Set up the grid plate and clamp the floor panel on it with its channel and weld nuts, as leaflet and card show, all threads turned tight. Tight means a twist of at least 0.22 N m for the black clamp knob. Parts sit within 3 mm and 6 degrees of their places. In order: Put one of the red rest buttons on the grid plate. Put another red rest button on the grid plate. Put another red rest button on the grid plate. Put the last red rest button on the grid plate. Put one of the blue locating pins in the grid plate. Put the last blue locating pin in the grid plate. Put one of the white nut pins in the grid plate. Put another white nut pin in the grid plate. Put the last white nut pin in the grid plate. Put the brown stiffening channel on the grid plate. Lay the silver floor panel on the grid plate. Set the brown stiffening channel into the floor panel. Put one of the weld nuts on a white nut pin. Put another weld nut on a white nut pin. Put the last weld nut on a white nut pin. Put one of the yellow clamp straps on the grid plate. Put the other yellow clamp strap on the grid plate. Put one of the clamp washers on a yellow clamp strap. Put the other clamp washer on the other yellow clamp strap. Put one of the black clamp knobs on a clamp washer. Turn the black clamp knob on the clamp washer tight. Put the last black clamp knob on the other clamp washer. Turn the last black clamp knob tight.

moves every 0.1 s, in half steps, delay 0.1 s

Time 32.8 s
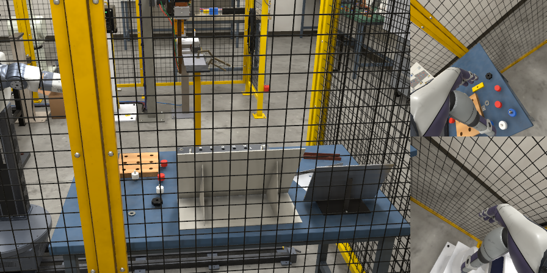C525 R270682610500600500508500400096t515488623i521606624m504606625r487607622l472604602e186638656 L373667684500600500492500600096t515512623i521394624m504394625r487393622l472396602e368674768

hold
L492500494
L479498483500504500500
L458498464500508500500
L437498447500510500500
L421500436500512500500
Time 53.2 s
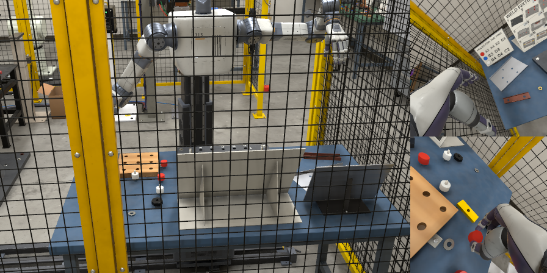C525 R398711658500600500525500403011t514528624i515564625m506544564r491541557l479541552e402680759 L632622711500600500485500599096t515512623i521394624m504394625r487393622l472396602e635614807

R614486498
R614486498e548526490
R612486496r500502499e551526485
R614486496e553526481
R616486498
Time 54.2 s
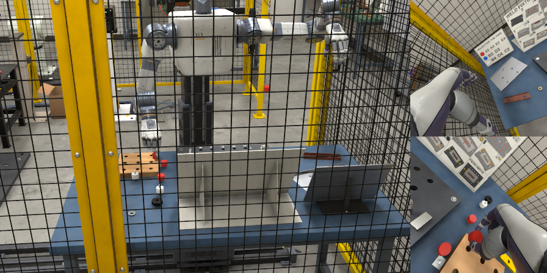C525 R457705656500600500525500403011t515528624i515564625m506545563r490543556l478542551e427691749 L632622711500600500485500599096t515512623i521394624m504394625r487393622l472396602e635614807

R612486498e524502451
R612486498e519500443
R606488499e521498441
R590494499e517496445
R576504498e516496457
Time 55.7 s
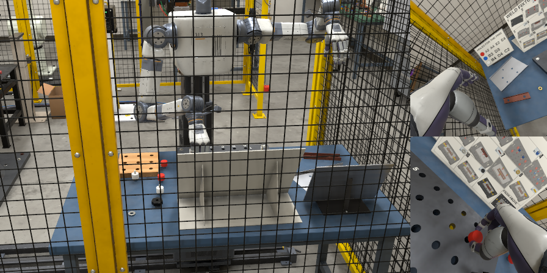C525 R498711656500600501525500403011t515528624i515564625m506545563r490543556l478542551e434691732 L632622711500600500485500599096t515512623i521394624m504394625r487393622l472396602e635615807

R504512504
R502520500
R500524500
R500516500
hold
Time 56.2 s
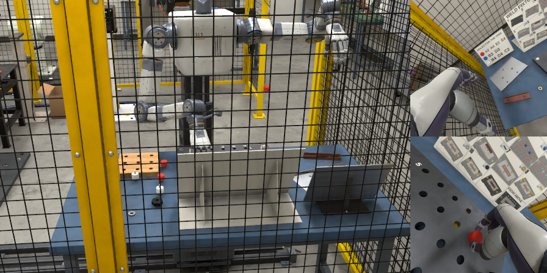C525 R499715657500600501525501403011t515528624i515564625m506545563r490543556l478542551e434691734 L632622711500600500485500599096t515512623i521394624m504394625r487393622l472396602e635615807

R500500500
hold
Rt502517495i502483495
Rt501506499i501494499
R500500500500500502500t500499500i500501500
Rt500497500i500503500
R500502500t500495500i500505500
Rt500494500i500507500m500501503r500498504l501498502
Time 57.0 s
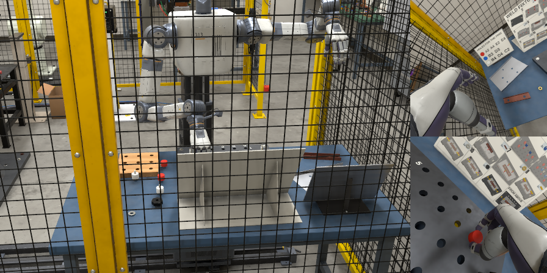C525 R499715657500600501525501403015t515525624i515567626m506545563r490543556l478542551e434691734 L632622711500600500485500599096t515512623i521394624m504394625r487393622l472396602e635615807

Rt500496500i500505500m500500506l501498506
Rr500498507l500499504
R500498500t501500500m500500506l500499503
R500484498i500499500m500499505r500500504l500500502
R496472496r500500502
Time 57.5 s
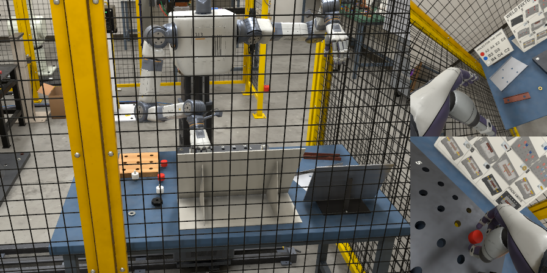C525 R499714657500600501525501403022t515521624i515572626m506544571r490541563l478539556e434691733 L632622711500600500485500599096t515512623i521394624m504394625r487393622l472396602e635615807

R484470491500498500500m500499503r500500502l500500502
R467478486500496500500r500500502l500500502
R445490477500492500500
R427500474500488498500
R407508483500486500500l501500501
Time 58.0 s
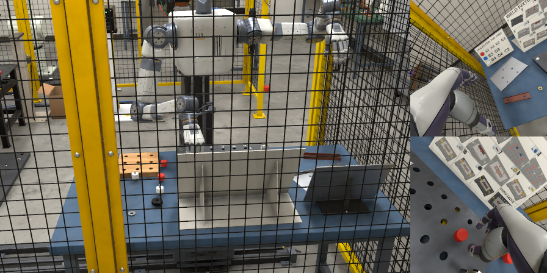C525 R490710653500600501529501404021t515521624i515572626m506543574r490541565l478539559e429690731 L632622711500600500485500599096t515512623i521394624m504394625r487393622l472396602e635615807

R396510497500484500500
R397510521500482500500
R402508541498482498500
R413508560498484498500
R427508568500486500500
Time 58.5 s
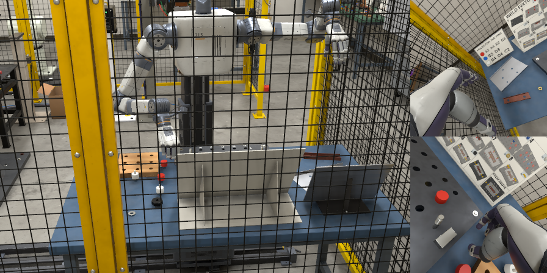C525 R463712659500600500544500410021t515521624i515572626m506543574r490541566l479539560e400679743 L632622711500600500485500599096t515512623i521394624m504394625r487393622l472396602e635615807

R449508557500490500500
R470506538500494500500
R487504519
hold
hold
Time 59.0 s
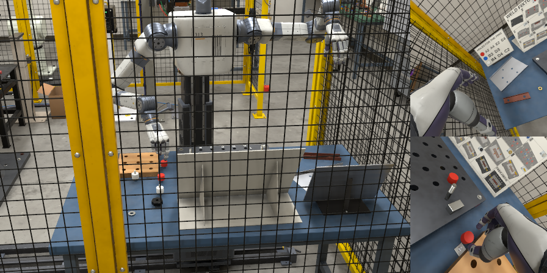C525 R456713668500600500549499413021t515521624i515572626m506543574r490541566l479539560e391672752 L632622711500600500485500599096t515512623i521394624m504394625r487393622l472396602e635615807

R500500500
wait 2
R504508500
R508516500
R506526500
R502530500
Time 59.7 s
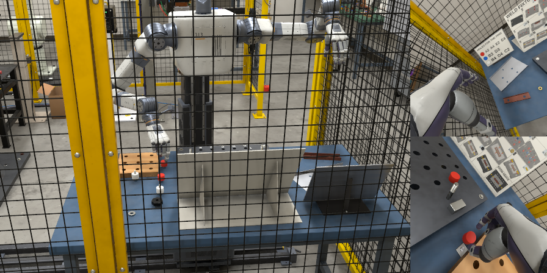C525 R457715668500600500549500413021t515521624i515572626m506543574r490541566l479539560e391673752 L632622711500600500485500599096t515512623i521394624m504394625r487393622l472396602e635615807

R500528502
R500522500500498500500
R500512500
hold
R500500500
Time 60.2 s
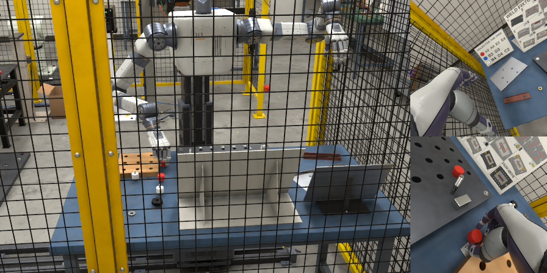C525 R457721668500600500550500413021t515521624i515572626m506543574r490541566l479539560e393674753 L632622711500600500485500599096t515512623i521394624m504394625r487393622l472396602e635615807

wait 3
Rt500505500i500493500
hold
Ri500493499
Rt499504500i500493499
Rt500499500i500498499
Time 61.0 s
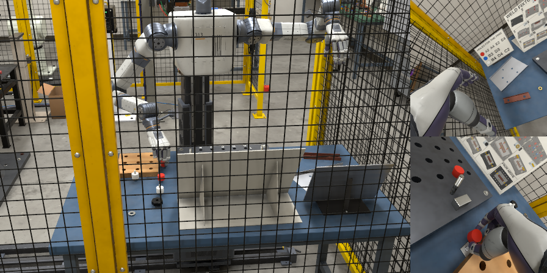C525 R457721668500600500550500413014t515525624i515566626m506543574r490541566l479539560e393674753 L632622711500600500485500599096t515512623i521394624m504394625r487393622l472396602e635615807

Rt500508498i501491498m500500499r500500499l500500499
Rt502517495i503483494m500500497r500500497l500500497
Rt502524493i504478492
R500490500m500500497r500500497
R500474500m500500497r500500497l501501498
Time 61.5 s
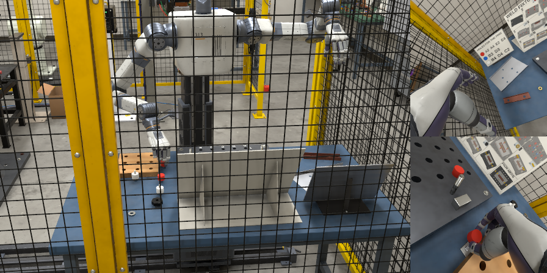C525 R457721668500600500550500413011t515527624i516563625m507543571r490541563l479539557e393674753 L632622711500600500485500599096t515512623i521394624m504394625r487393622l472396602e635615807

R506454496m500500497l501501498
R517442487t503522493m500500497r500500497l501501498
R535444476m500500497r500500497l500500498
R548460466
R562476457m500500497r500501497l500500498
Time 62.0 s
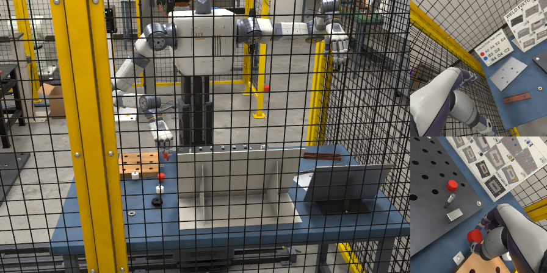C525 R463708663500600500550499413011t515527624i516563625m507543566r490541559l479540554e395676744 L632622711500600500485500599096t515512623i521394624m504394625r487393622l472396602e635614807

R568490453
R573496448
R583500444m500501498r499501499l500501499
R591500443
R597500445
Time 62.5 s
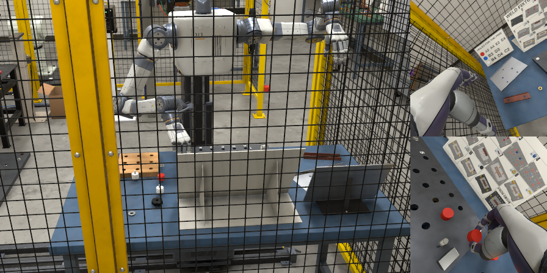C525 R483708650500600500550500413012t515527624i516563625m507544563r490542557l478541552e414683726 L632622711500600500485500599096t515512623i521394624m504394625r487393622l472396602e635614807

R600498457
R605498471
R606500491
R607500511
R602500535e557500483
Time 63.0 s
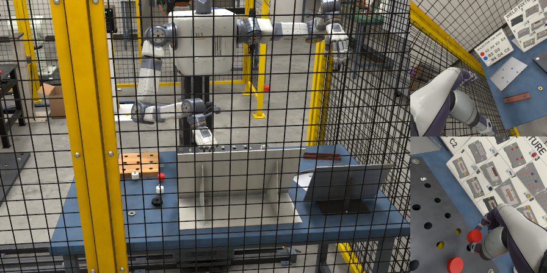C525 R509708644500600500549500413012t515527624i516563625m507544563r490542556l478541552e437686716 L632622711500600500485500599096t515512623i521394624m504394625r487393622l472396602e635614807

R597498553e535494480
R584500568t504522493m500501500r500501499l500500499e517488475
R574500580e509486472
R566500587e515492481
R561502591e530506506
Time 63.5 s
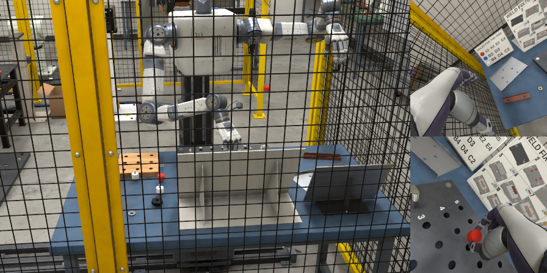C525 R531708662500600499549499413012t516527624i516563625m507545563r490543556l478541551e443683710 L632622711500600500485500599096t515512623i521394624m504394625r487393622l472396602e635615807

R561500593e543514528
R559500591502500500500
R550500576
R537502558
R522508537
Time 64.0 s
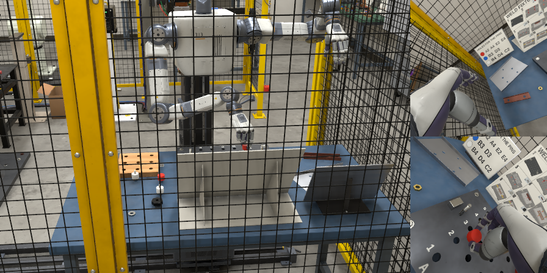C525 R544708682500600500549500413012t516527624i516563625m507545563r490543556l478541551e454687717 L632622711500600500485500599096t515512623i521394624m504394625r487393622l472396602e635614807

R511516521
R507518512
hold
hold
R500500500
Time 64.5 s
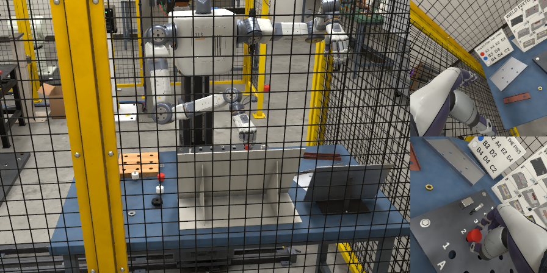C525 R546711685500600500549500413012t516527624i516563625m507545563r490543556l478541551e455687719 L632622711500600500485500599096t515512623i521394624m504394625r487393622l472396602e635614807

hold
R498502498
R498506498
R498510498
R500512498
R500516500
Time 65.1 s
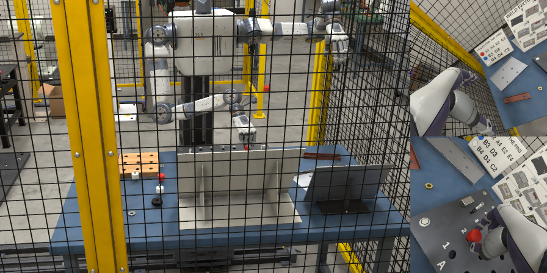C525 R546713685500600500549500413012t516527624i516563625m507545563r490543556l478541551e454688720 L632622711500600500485500599096t515512623i521394624m504394625r487393622l472396602e635615807

R500520500
R500516500
R500508500
hold
hold
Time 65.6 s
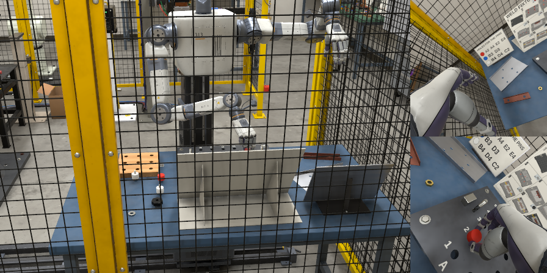C525 R546716685500600500549500413012t516527624i516563625m507545563r490543556l478541551e453688721 L632622711500600500485500599096t515512623i521394624m504394625r487393622l472396602e635614807

Rt502511497i501489497
Rt500499500i500499500
Rt500498500i500502500
Rt500496500i500504500
Rt500495500i500506500m500499503r500499502l500499501
Rt499496500i499506500m500499506r500497503l501498505
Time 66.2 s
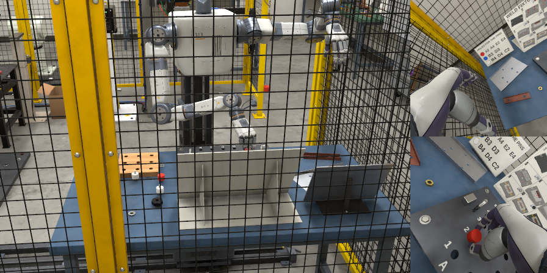C525 R546716685500600500549500413018t516523624i516568625m507545563r490543556l478541551e453688721 L632622711500600500485500599096t515512623i521394624m504394625r487393622l472396602e635615807

Rt499498500r500498506l500499504
Rt499500500m500500506r500499504l501498504
R500490500m500500505r500500503l501499504
R498474500m500499505r500500502l501499504
R492460492m500500502r500500502l500501503
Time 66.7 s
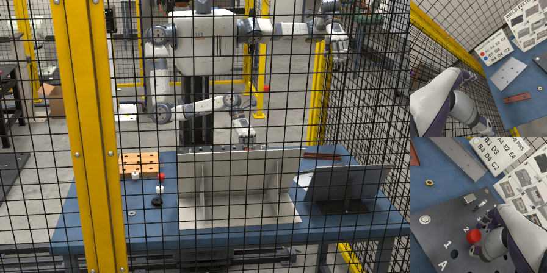C525 R546715685500600500549500413022t515521624i515572625m507544572r490540562l479539557e453688720 L632622711500600500485500599096t515512623i521394624m504394625r487393622l472396602e635615807

R477456481m500500502r500500502l500500501
R460462468r500500502l500500501e475492473
R450480460r500500502e459492474
R437494449r500500502e445492477
R425502442e431490481
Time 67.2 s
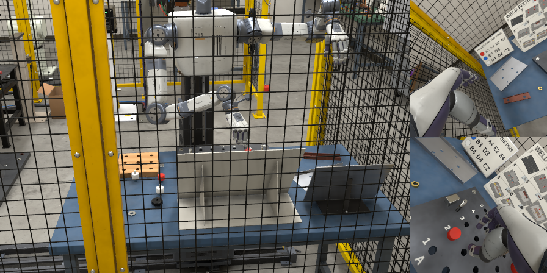C525 R535707677500600500549500413022t515521624i515572625m507544574r490540565l478539559e446686715 L632622711500600500485500599096t515512623i521394624m504394625r487393622l472396602e635615807

R413502434e421486482
R407504435e415482486
R403504437e413478488
R399504439
R397504441
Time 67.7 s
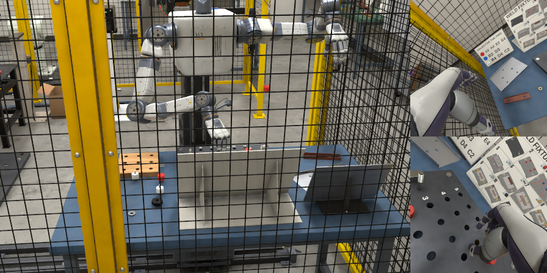C525 R511708660500600500549500413022t515521624i515572625m507544574r490540566l478539559e424681711 L632622711500600500485500599096t515512623i521394624m504394625r487393622l472396602e635615807

R395504445
R395504449
R396504453
R392504457
R390504460
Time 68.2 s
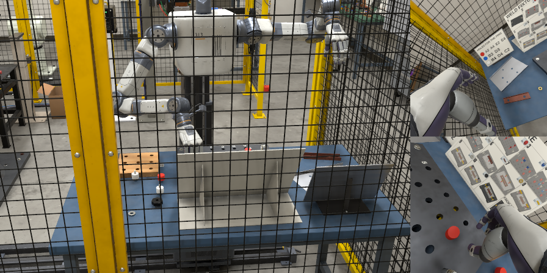C525 R484708648500600500549500413022t515521624i515572625m507544574r490540566l478539559e403672713 L632622711500600500485500599096t515512623i521394624m504394625r487393622l472396602e635615807

R390504461
R396504467
R409504473e441448513
R429506480e456458510
R453512486e474476507
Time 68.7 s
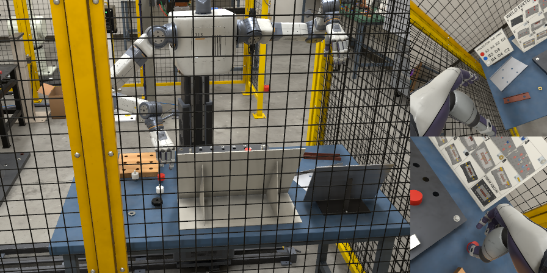C525 R461709640500600500549500413022t515521624i515572625m507544574r490540566l478539559e388661716 L632622711500600500485500599096t515512623i521394624m504394625r487393622l472396602e635615807

R474524493
R488524497
R496514498
R500504500
hold
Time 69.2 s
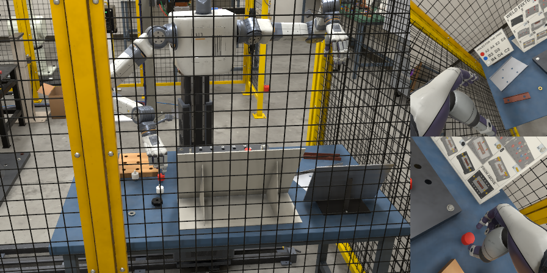C525 R456713639500600500549500413022t515521624i515572625m507544574r490540566l478539559e385658718 L632622711500600500485500599096t515512623i521394624m504394625r487393622l472396602e635615807

hold
R500516500
R502532500
R502540502
R500532500
R498518500
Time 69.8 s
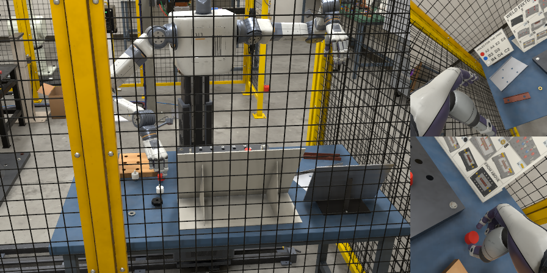C525 R456719639500600500549500413022t515521624i515572625m507544574r490540566l478539559e387661719 L632622711500600500485500599096t515512623i521394624m504394625r487393622l472396602e635615807

hold
hold
R502500500
Rt500505500i500495500
hold
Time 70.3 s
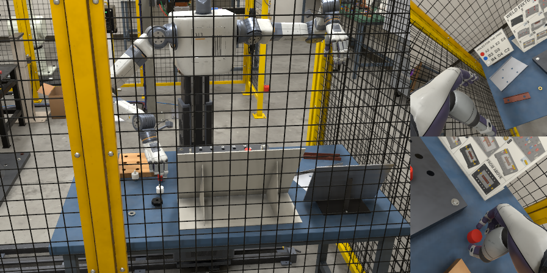C525 R456721639500600500549500413021t515522624i515571625m507544574r490540566l478539559e387661719 L632622711500600500485500599096t515512623i521394624m504394625r487393622l472396602e635615807

Ri500495500
Rt500504500i500495500
Ri500495500
Rt499499500i500494500
Rt500504499i501495499
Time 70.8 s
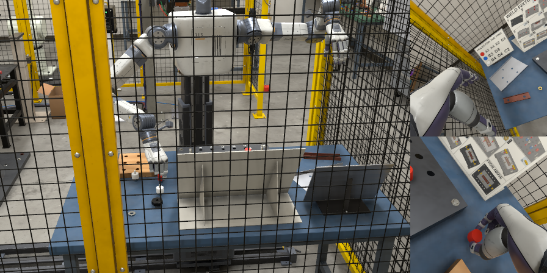C525 R456721639500600500549500413014t515526625i515566626m507544574r490540566l478539559e387661719 L632622711500600500485500599096t515512623i521394624m504394625r487393622l472396602e635615807

Rt501514496i502487495m500500497r500500498l501501498
Rt502524493i503481493r500500497
Rt502524492i503480492m500500497l501501497
R500496500m500500497r500500497
R500482500m500500497r500500497l500500498
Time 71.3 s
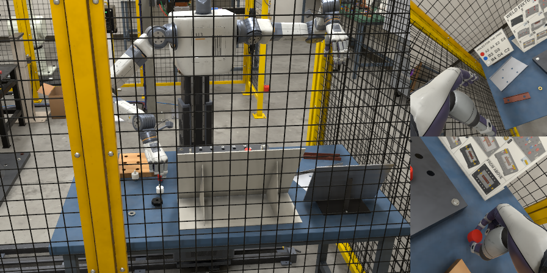C525 R456721639500600500549500413011t515528624i515564625m507544571r490540563l479540557e387661719 L632622711500600500485500599096t515512623i521394624m504394625r487393622l472396602e635615807

R502464500i503479492m500500497l500500498
R514446499t502522493i504479492m500500497r500500497l500500498
R528438501
R550450501m500500497r500501497l500501498
R568470501
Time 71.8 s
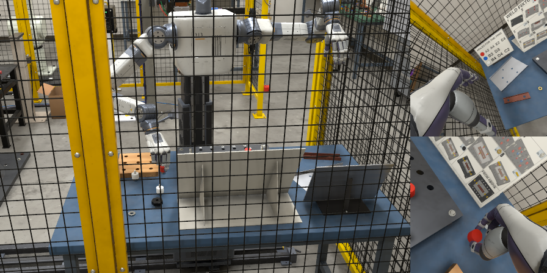C525 R460710639500600500549500413011t515528624i516564625m507544567r490540559l479540554e387659717 L632622711500600500485500599096t515512623i521394624m504394625r487393622l472396602e635615807

R582486502m500500497r500501498l500501498
R590494503
R600500507
R607500511t503522493m500501499r499501499l500501499
R609500515
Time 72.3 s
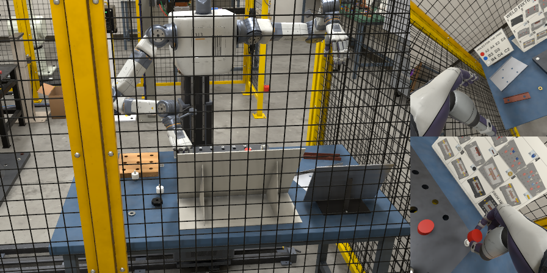C525 R485708640500600500549500413011t515528624i516564625m507544563r490541557l478541552e406671708 L632622711500600500485500599096t515512623i521394624m504394625r487393622l472396602e635615807

R611500520
R609500525
R607500527
R606500529
R608500533
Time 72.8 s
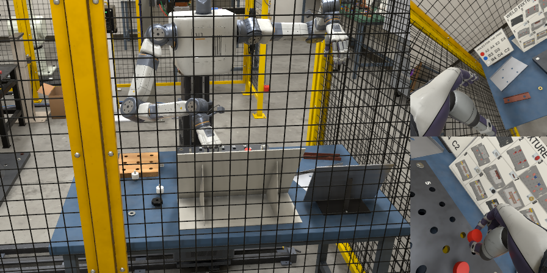C525 R513708646500600501549500413012t515528624i516564625m507545563r490542556l478542551e429678704 L632622711500600500485500599096t515512623i521394624m504394625r487393622l472396602e635615807

R606500537e586510496
R604500543e586506498
R600500543
R590500542t504522493r500501499
R574502534
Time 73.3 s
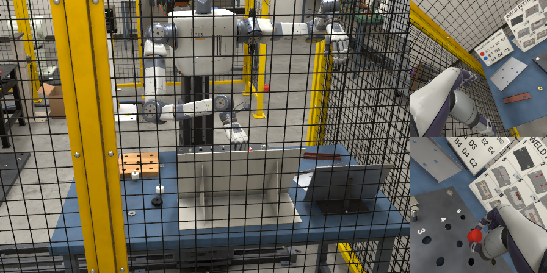C525 R539708656500600500549500413012t515528624i516564625m507545563r490542556l478542551e451680704 L632622711500600500485500599096t515512623i521394624m504394625r487393622l472396602e635614807

R551504525
R531512514
R516518509
R506514504
R502504502
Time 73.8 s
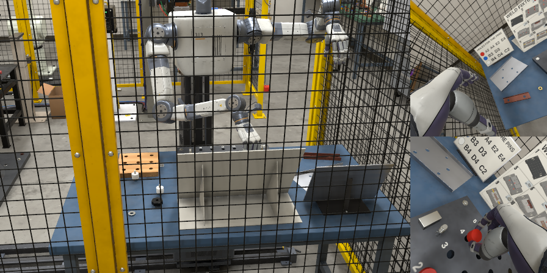C525 R548711660500600500549500413012t516528624i516564625m507545563r490543556l478542551e458681707 L632622711500600500485500599096t515512623i521394624m504394625r487393622l472396602e635614807

hold
hold
R500504500
R500510500
R500514500
R500514500
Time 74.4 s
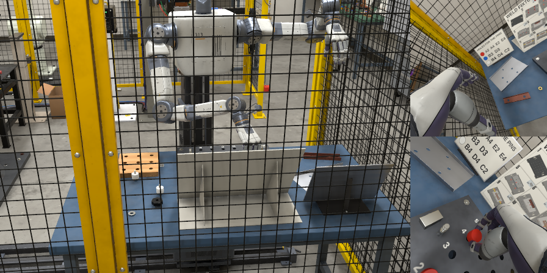C525 R548712660500600500549500413012t516528624i516564625m507545563r490543556l478542551e458681707 L632622711500600500485500599096t515512623i521394624m504394625r487393622l472396602e635615807

R500516500
R500518500
R500514500
hold
hold
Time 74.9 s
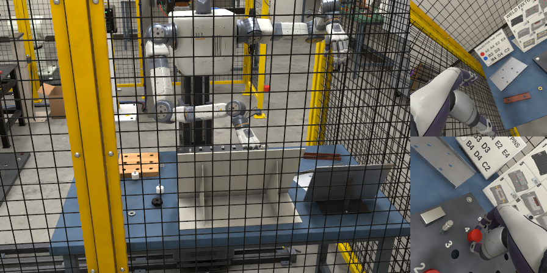C525 R548716660500600500549500413012t516528624i516564625m507545563r490543556l478542551e457682708 L632622711500600500485500599096t515512623i521394624m504394625r487393622l472396602e635615807

hold
Re507508518
Re520518541
Re529522557
Re531520557
hold
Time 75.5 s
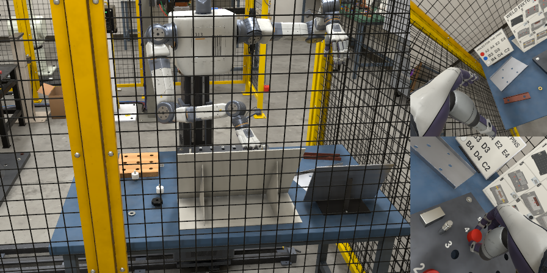C525 R548716660500600500549500413012t517528624i516564625m507545563r490543556l478542551e461685715 L632622711500600500485500599096t515512623i521394624m504394625r487393622l472396602e635614807

R500500500
hold
hold
hold
Rt503520494i502482494
Rt501508498i500492498
